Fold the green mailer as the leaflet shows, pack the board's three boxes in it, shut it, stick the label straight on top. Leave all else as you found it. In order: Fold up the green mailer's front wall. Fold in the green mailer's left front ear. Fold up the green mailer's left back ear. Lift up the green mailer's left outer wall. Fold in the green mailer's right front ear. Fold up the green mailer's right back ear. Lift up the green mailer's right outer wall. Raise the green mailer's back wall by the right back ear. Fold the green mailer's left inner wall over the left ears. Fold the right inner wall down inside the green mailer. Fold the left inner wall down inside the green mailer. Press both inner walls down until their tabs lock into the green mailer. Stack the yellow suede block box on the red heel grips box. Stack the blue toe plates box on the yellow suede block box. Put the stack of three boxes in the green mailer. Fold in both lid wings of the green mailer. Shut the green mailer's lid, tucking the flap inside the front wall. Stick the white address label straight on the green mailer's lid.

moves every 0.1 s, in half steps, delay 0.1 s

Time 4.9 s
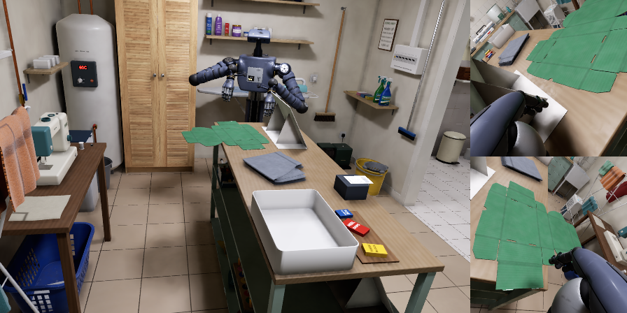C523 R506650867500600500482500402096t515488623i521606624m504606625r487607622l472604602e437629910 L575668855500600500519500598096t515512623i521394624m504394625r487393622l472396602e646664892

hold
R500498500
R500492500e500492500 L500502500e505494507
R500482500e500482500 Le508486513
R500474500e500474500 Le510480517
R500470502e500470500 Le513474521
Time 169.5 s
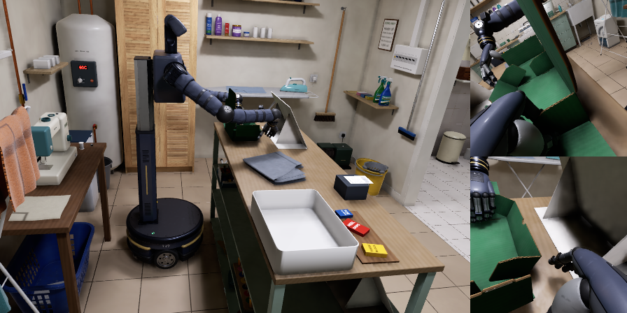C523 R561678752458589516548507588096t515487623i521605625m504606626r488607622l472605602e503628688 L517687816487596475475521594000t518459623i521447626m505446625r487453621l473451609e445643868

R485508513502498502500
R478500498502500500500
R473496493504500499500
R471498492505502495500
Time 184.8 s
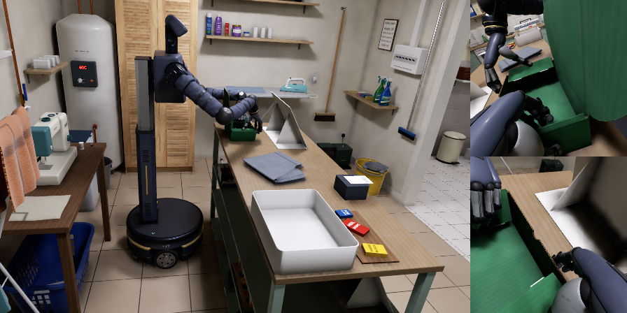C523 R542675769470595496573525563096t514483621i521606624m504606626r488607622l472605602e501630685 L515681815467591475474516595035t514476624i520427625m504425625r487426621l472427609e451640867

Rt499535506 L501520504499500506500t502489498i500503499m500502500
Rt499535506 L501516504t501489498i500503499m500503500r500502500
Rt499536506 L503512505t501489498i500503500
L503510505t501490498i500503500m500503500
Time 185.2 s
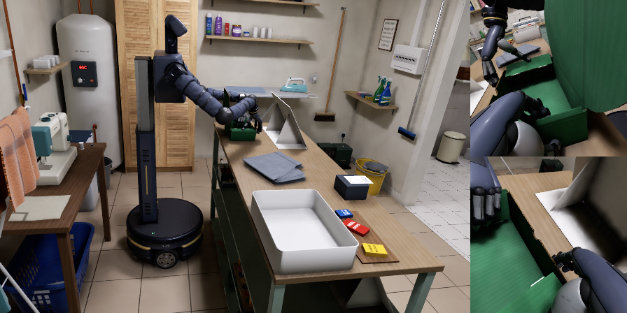C523 R541675769470595496573525563096t514484622i521606624m504606626r488607622l472605602e501630685 L515683817464590475473515595026t516470623i520431624m504428625r487426621l472426609e453640865

Rt500537506 Lt501489498i500504500m500503500r500502500
Rt500537505 L504508503t501488497i500505499m500504499l500501500
Lt501487496i500506498m500504499r500503499
Rt500538505 L504508503t500487496i500507498m500505499
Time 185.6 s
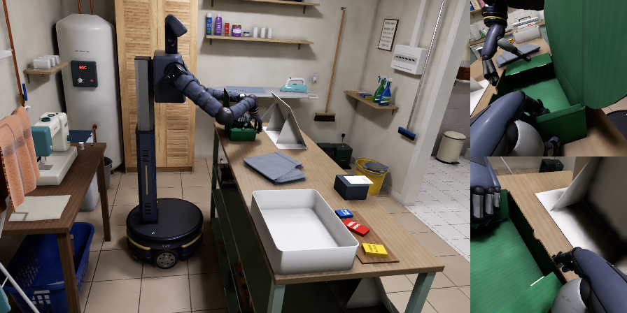C523 R541675769470595496573525563096t515485622i521606624m504606626r488607622l472605602e501630685 L515684817464590476473515595020t516466623i521432625m504429625r487427622l472426609e453640866

Lt500486496i500507498r501503499l500502500
Lt501485496i500508499m500505499
Rt499536505 Lt501484495i500509498
Lt501483494m500506498l501502500
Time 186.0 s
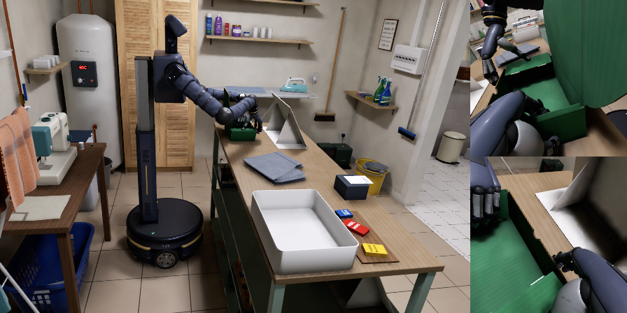C523 R541675769470595496573526563096t515485622i521606624m504606626r488607622l472605602e501630685 L515684818464590476474515595018t516465623i521433625m504431625r488428621l472427609e453640866

Rt499535505 Lt501482493i500510497
Rt499535505 Lt501481493r500503500
Rt499534505 Lt501481492i500510497m500506498
Lt501480492i499511497
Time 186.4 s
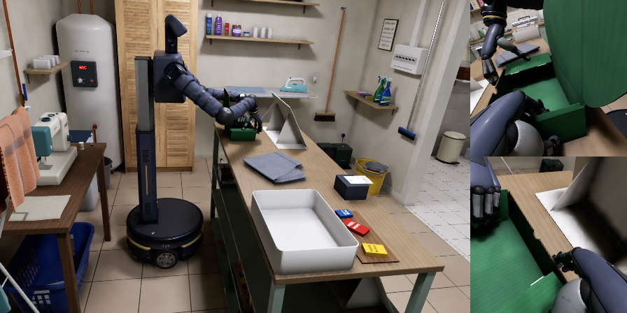C523 R541675769470595496573525563096t515485622i521606624m504606626r488607622l472605602e501630685 L515684818464590476474515595017t516465623i521434625m504431625r488429621l473428610e453640866

Rt499533506 Lt501479492m500506498r500503499l500502500
Rt499532506 Lt501478491i500512496m500507498r500504499
Lt502477490i500512496
Lt502476490i500513496l500502499
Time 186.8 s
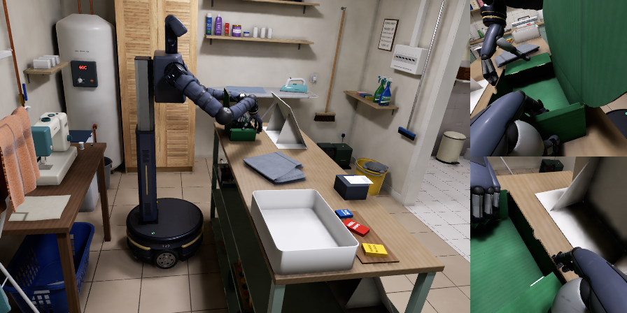C523 R541675769470595496573525563096t515484621i521606624m504606626r488607622l472605602e501630685 L515684818464590476474515595016t516464622i521435624m504432625r488430621l472429610e453640866

Lt502475489m501507497
Rt499534506 Lt502475488i500513495l500503500
R504524499 Lt502474487i499514495
R504508499503504494500t499535506 Lm500507497
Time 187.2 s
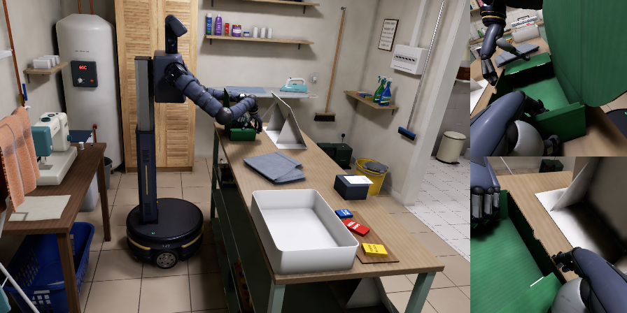C523 R541675769470595496573525563096t515484621i521606624m504606626r488607622l472605602e501630685 L515684818464590476474515596015t516464622i521435624m505433624r488430621l472430609e453640866

R504486499503510494500t499535506 Lt502474488r500503500l501503500
R511478488506508491500t501530504 Li500514495r500503500l501503499
R518474471506504489500t501519502i500496502 L502504498t501474489i500516495m500508498r500503500
R524476452504502489500t501505500e489484451 Li500517494m500509497r500504499
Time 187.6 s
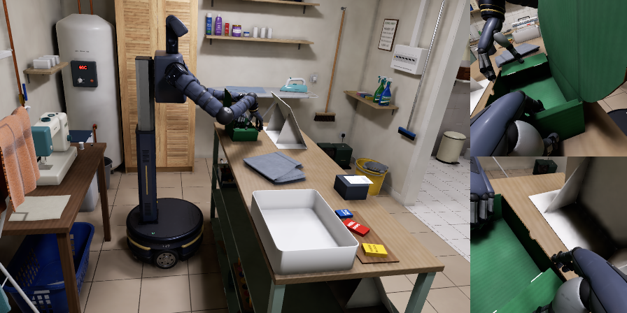C523 R543671767473596498577523560080t514513627i521608623m504606626r488607622l472605602e501629683 L515684818465590476474515595011t517461621i520435624m504434624r488432621l472432609e452641866

R524482440504500489500t501495500e487482444 Li500518494m500509497
R524490431508500491500t500490499i500498501 Lt500476488r500504499
R522494431511500496500t500485498i500501499
R516496452509500498500t501483497i500502499
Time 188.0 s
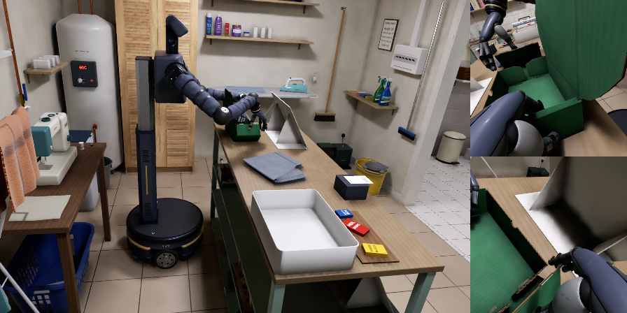C523 R548667754479598503578515561082t514507627i521603625m504606626r488607622l472605602e498626672 L515684818465590476474515595009t517459622i520436625m504435624r487434621l473433608e452641866

R508498481504500499500t501484497
Rt501489498i500502500
Rt500494498
Lt499476489i500519493m501509497l500501500
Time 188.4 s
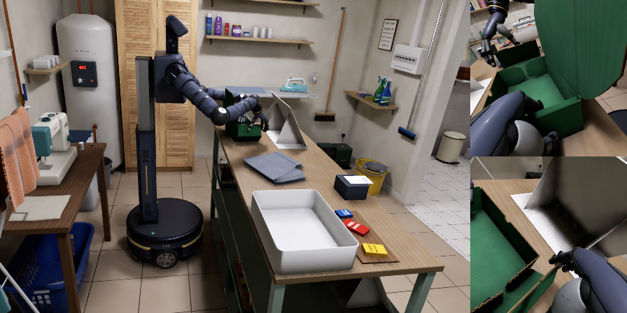C523 R550667750480598506578512561096t515490624i521606624m504606626r488607622l472605602e495626666 L515684818465590476474515595008t518459621i520436625m504435624r487435621l473433608e452641866

hold
R498500500
R496498501
R494496501
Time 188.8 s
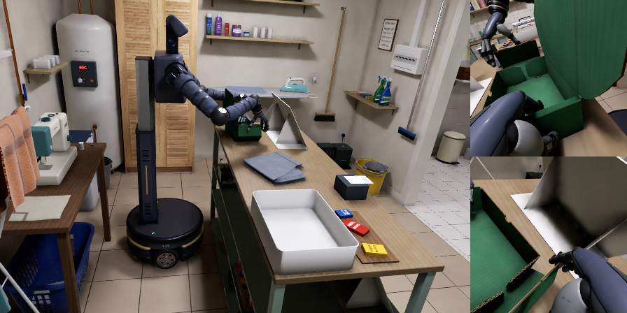C523 R549667750480598506578512561096t515488623i521606624m504606626r488607622l472605602e495626666 L515684817465590476474515595008t518459622i520436625m504435624r487435621l473434608e452641866

R494498499
hold
Lt498477488i500520493m500510496
hold
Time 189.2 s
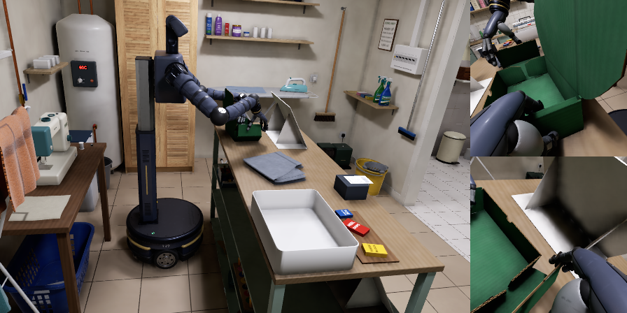C523 R548666750480598506578512561096t515488623i521606624m504606626r488607622l472605602e495625666 L515684818465590476474515595008t518459622i520436625m504435624r487435621l473434608e452641866

hold
hold
hold
hold
hold
Lt497477488
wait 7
Lt496477488i499519492m501509496
hold
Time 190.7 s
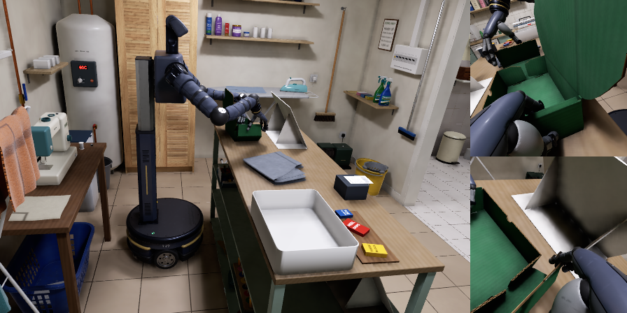C523 R548666750480598506578512561096t515488623i521606624m504606626r488607622l472605602e495625666 L515684818465590476473515595007t517459622i521436625m504436624r487435621l473434608e452641866

hold
hold
hold
hold
hold
hold
hold
hold
Lt495477488r501502500
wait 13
Lt494478489i499520492r500503500l501501501
hold
hold
hold
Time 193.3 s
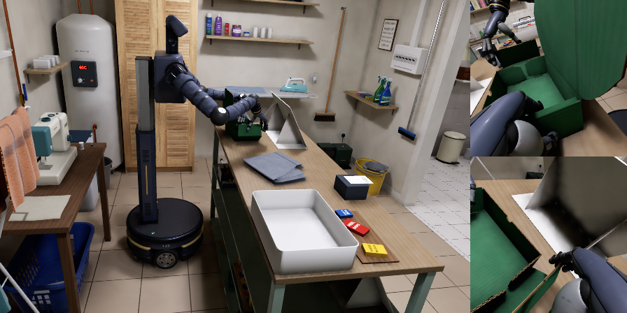C523 R548666750480598506578512561096t515488623i521606624m504606626r488607622l472605602e495625666 L515684818465590476473515595007t516459622i519437625m504436624r488436622l473435609e452641866

Lr500504499l500501500
hold
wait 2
Ll500502500
hold
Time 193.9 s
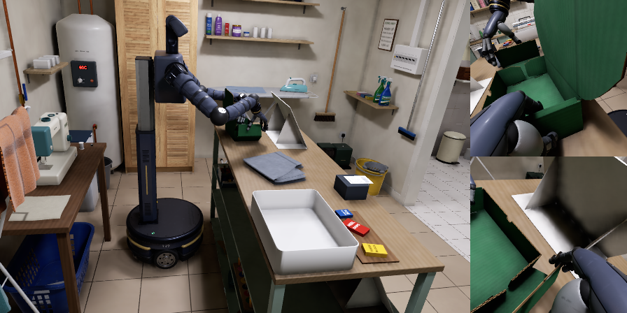C523 R548666750480598506578512561096t515488623i521606624m504606626r488607622l472605602e495625666 L515684818464590476474515595007t516459622i519437625m504437624r487437622l473436610e452641866

hold
R509504496500496500500t500504501i500496501m500498500r500498500l500499501
R516510491502494498500t500515502i500486502m500490500r500490500l500493504
R525516485502490498500t500517501i500485501m500488500r500489500l500491504
R529522479504486499500t500513501i500489500m500489500r500489500l500492504
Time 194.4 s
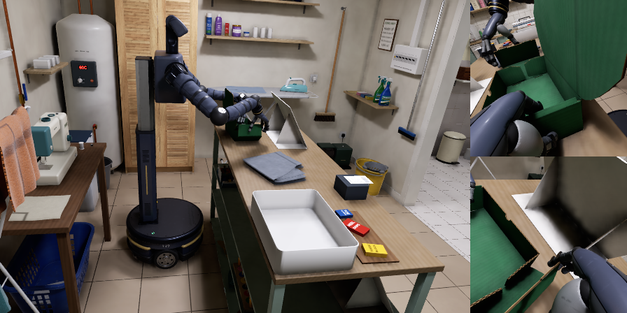C523 R550668748480598506576511564085t515498625i521596626m504600626r488600622l472600605e495625666 L515684818464590476474515595006t516459622i519437625m504437624r488437622l472437610e452641866

R532520474509480498500t500511500i500491500m500488500r500489500l500493503
R529518465515476499500t500512500i500489500m500488500r500489500l500489503
R528514459519472498500i500489500m500488500r500489500
R525512456522468494500t500503500i500496500m500495500r500490500l500494500
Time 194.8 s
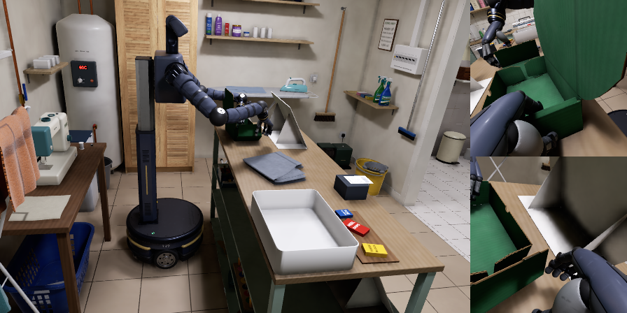C523 R557672742480597511565505576055t515513625i521581626m504584626r488586622l472587609e494626665 L515684818464590476474515595006t516459622i519437625m504437624r488437622l472437610e452641866

R514512458523466488500t500502500i500497500m500495500r500495500l500496500
R501510464522468482500i500497499m500499499r500497500l500495500
R490510469521470478500t500511498i500493499m500497499
R483510474519470477500t500502500i500498500m500499500
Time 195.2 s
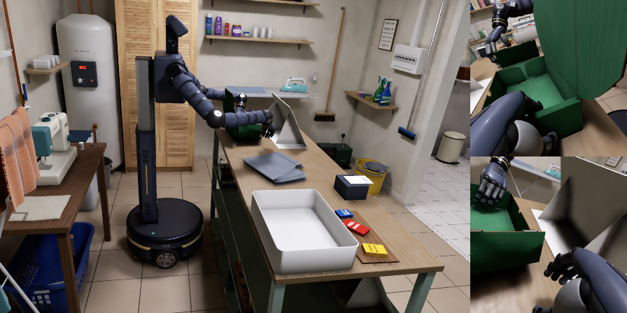C523 R559674734486596522545486588046t515517625i521576625m504579625r488578622l472581609e490628662 L515684817464590476474515595006t516459622i519437625m504437624r488437622l472437610e452641866

R480510478519468477500t500498500i500502500m500498500
R478510479518468479500
R473510482518466483500i500502500
R470512486519464487500
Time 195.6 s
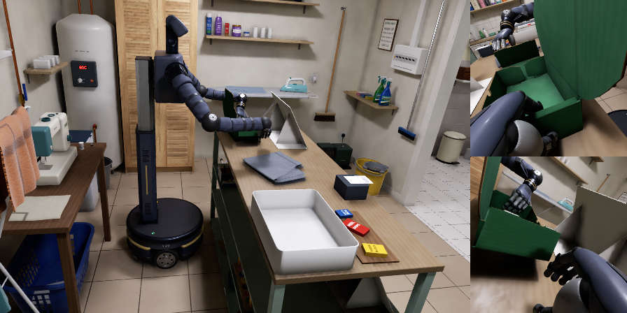C523 R555676729495594534520468593044t515517624i521576625m504577625r488578622l472580609e484632660 L515684817464590476474515595006t516459622i519437625m504437624r488437622l472437610e452641866

R467512490518462489500
R467512491516462493500 Li501520491l499500500
R471510494513466494500
R474508495513470494500
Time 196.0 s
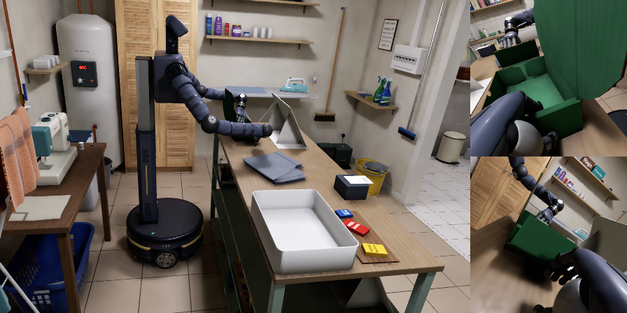C523 R547678727490589544491455589045t515517624i521577625m504577625r488578622l472580609e484635662 L515684817464590476474515595006t516459622i519438624m504437624r488437622l472437610e452641866

R480506496509478496500
R485502501507484497500
R489492514504492501500e506496503
R490482533506498503500e500498500
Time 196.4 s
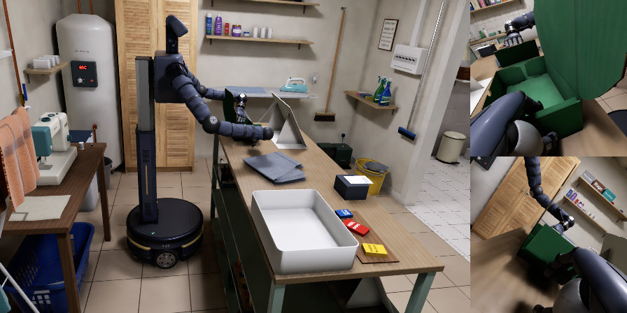C523 R543679727486586549477449583045t515517624i521577625m504577625r488578622l472580609e485636665 L515684817464590476473515595006t516459622i519438624m505437624r488437622l471437610e452641866

R486484552511500504500 Lt494479489i501519492m500507497l502500500
R480490569519500506500
R481482576523500507500
R481474574519500506500 Ll500501499
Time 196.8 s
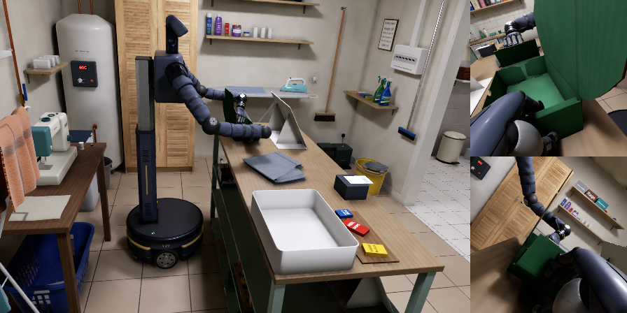C523 R540675740483580557478440577045t515517624i521576625m504577625r488578622l472580609e485639667 L515684817465590476473515595006t516459622i521438624m504437624r488437622l473436610e452641866

R479478575513500505500
R479486575506500501500
R481498566491500496500e504502509
R486508550477500493500
